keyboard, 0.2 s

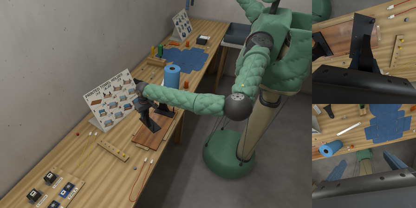R 258 478 1665, 0 100 0, 43 0 90, 110. L -73 891 884, 0 100 1, -79 1 -62, 24. Base. Camera 1098, 0 67 75, 100 1 0

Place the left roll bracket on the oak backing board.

L> a7 f30 s20 q8 x24
